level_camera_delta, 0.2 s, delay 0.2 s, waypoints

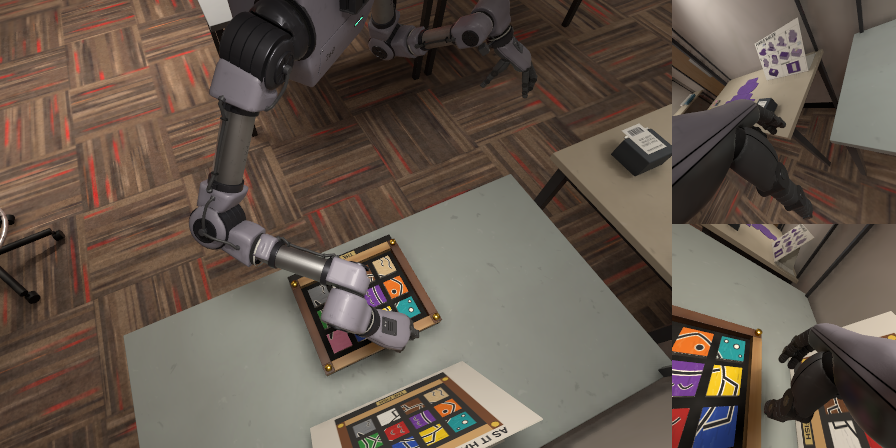R 87 900 210, 0 100 -1, 100 0 -7, 56, tips 15 12 124, 24 83 126, 5 83 125, -11 40 66, -27 37 60. L 450 755 862, 0 100 0, -94 0 34, 96, tips 15 12 123, 26 -105 124, 5 -106 125, -16 -106 122, -40 -102 103. Base. Camera 1031, -4 87 49, 100 5 0

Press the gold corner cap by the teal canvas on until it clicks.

R427472467501453500501t500500500i500500500m500500500r500500500l500500500 L500500500500501500500t500500500i500500500m500500500 B500501500
